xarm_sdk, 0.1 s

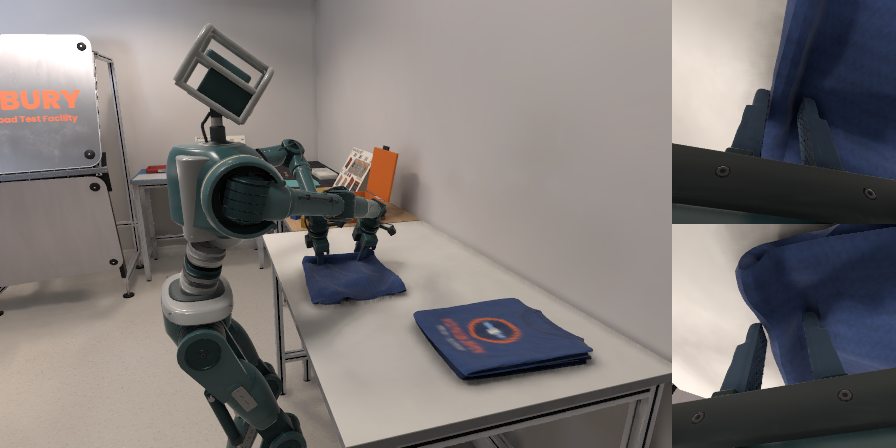R 514 197 37, -8 43 -90, -12 -90 -42, 32. L 368 213 37, 16 41 -90, -7 -90 -43, 26. Base. Camera -105 -1127 581, 36 89 -28, 93 -37 -1
right.set_servo_cartesian([513.7, 196.9, 37.5, -154.7, 7.1, -4.0])
right.set_gripper_position(251)
left.set_servo_cartesian([367.7, 212.8, 36.7, -154.6, -6.7, -7.3])
left.set_gripper_position(201)
base.move(0.0, 0.0, 0.0)

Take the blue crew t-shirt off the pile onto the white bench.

right.set_servo_cartesian([513.3, 199.2, 43.6, -155.4, 7.2, -4.1])
right.set_gripper_position(284)
left.set_servo_cartesian([368.7, 214.9, 42.7, -155.3, -6.7, -7.2])
left.set_gripper_position(282)
